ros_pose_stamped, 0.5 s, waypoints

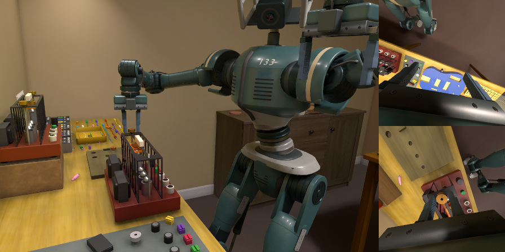R 421 -266 185, 0 0 -100, -93 37 0, 33. L 252 332 408, 0 0 -100, 0 100 0, 110. Base. Camera 767 612 437, -54 -80 -25, -83 56 2
right_pose: {position: {x: 0.4215, y: -0.2656, z: 0.1846}, orientation: {x: -0.563, y: 0.826, z: -0.001, w: 0.000}}
right_gripper: {position: 0.0327}
left_pose: {position: {x: 0.2521, y: 0.3320, z: 0.4085}, orientation: {x: -0.001, y: 1.000, z: 0.000, w: 0.001}}
left_gripper: {position: 0.1100}
base: {forward: 0.0000, left: 0.0000, turn_left: 0.000}

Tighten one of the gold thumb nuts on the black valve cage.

right_pose: {position: {x: 0.4218, y: -0.2653, z: 0.1853}, orientation: {x: -0.894, y: 0.449, z: -0.001, w: 0.000}}
left_pose: {position: {x: 0.2522, y: 0.3319, z: 0.4084}, orientation: {x: -0.001, y: 1.000, z: 0.000, w: 0.001}}
